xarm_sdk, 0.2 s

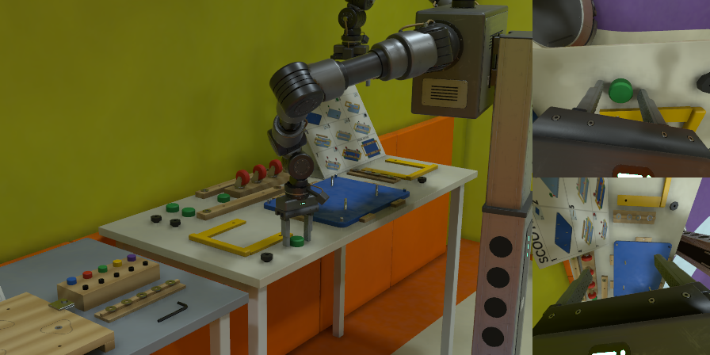R 461 -259 343, 0 0 -100, -100 -5 0, 110. L 367 386 16, 1 0 -100, 48 88 0, 60. Base. Camera -399 2112 727, 43 -86 -28, -90 -44 0
right.set_servo_cartesian([461.0, -259.0, 342.5, -179.9, -0.1, -87.1])
right.set_gripper_position(850)
left.set_servo_cartesian([366.5, 386.5, 16.2, 180.0, 0.3, 151.6])
left.set_gripper_position(465)
base.move(0.0, 0.0, 0.0)

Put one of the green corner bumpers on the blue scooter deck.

right.set_servo_cartesian([460.9, -259.1, 342.6, -179.9, -0.1, -87.1])
left.set_servo_cartesian([366.5, 386.6, 16.1, 180.0, 0.3, 151.6])
left.set_gripper_position(226)
